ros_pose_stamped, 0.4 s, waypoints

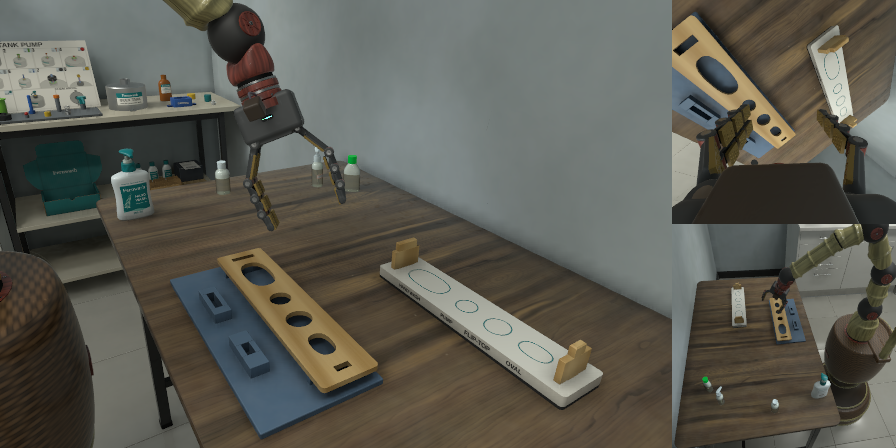R 539 -190 173, 21 -36 -91, 81 -45 37, 104. Base. Camera 201 -801 465, 49 76 -41, 84 -53 2
pose: {position: {x: 0.5389, y: -0.1901, z: 0.1727}, orientation: {x: 0.852, y: 0.478, z: 0.006, w: 0.213}}
gripper: {position: 0.1038}
base: {forward: 0.0000, left: 0.0000, turn_left: 0.000}

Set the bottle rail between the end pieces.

pose: {position: {x: 0.4862, y: -0.1930, z: 0.1063}, orientation: {x: 0.745, y: 0.637, z: -0.104, w: 0.169}}
